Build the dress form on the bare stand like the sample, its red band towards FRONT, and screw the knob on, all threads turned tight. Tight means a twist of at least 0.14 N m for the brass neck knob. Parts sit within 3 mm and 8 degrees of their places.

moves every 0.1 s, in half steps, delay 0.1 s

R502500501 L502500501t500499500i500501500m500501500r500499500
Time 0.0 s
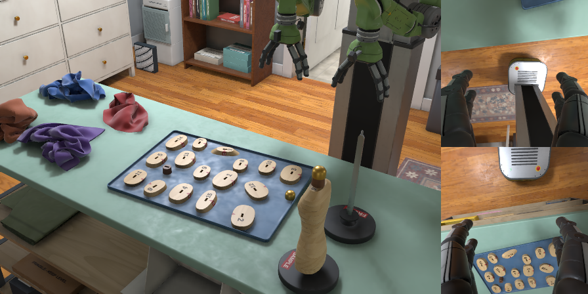C532 R548657625500600500575500434126t518426647i518574647m482574647r482426647e576622692 L600657587500600500425500566126t518574647i518426647m482426647r482574647e654622634

R504508508 Lt500494500i500506500m500506500r500494500
R507524518 Lt500488500i500512500m500512500r500488500
R512548530 Lt500489500i500512500m500512500r500488500
R517570543e521548549 L500498503t500491500i500511500m500511500r500489500
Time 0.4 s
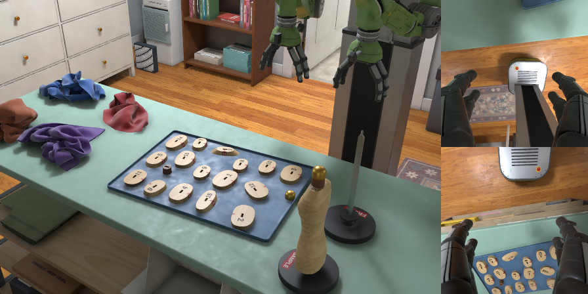C532 R549661628500600500575500434126t518426647i518574647m482574647r482426647e576625693 L600657587500600500425500566114t518565647i518435647m482435647r482565647e654622634

R521582551e525548560 Lt500494500i500511500m500511500r500489500e500500500
R521584551 Lt500495500i500511500m500511500r500489500
R519582550 Lt500495500i500511500m500511500r500489500
R519586550 Lt500493500i500511500m500511500r500489500
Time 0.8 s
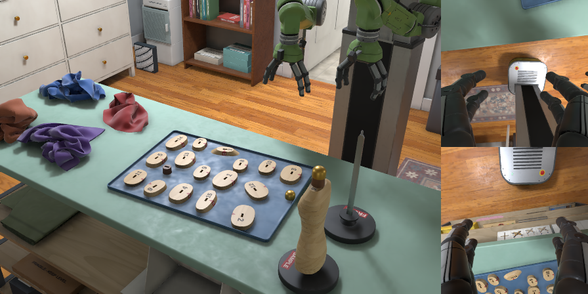C532 R553679638500600500575500434126t518426647i518574647m482574647r482426647e581636705 L600657587500600500425500566092t518556647i518449647m482449647r482551647e654622634

R519586550 Lt500492500i500504500m500504500r500496500
R519586550 Lt500491500i500504500m500504500r500496500
R518586549 Lt500495500i500501500m500501500r500499500
R518586549 Lt500496500i500513499m500513499r500487499
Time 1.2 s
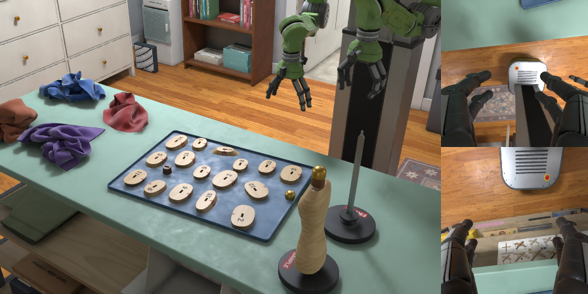C532 R557699649500600500575500434126t518426647i518574647m482574647r482426647e587642718 L600657587500600500425500566075t518546647i518456647m482456647r482544647e654622634

R516586548 Lt500501500i500501500m500501500r500499500
R516586548 Lt500500499i500501500m500501500r500499500
R515586547 Lt500498500i500495500m500495500r500505500
R513586545 Lt500497500
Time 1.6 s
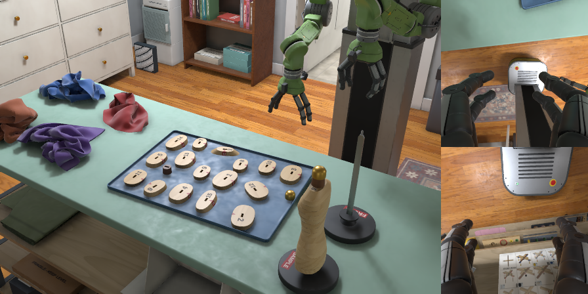C532 R561718659500600500575500434126t518426647i518574647m482574647r482426647e591644728 L600657587500600500425500566070t518545647i518460647m482460647r482540647e654622634

R513588545
R513588543
R511590541
R508590542
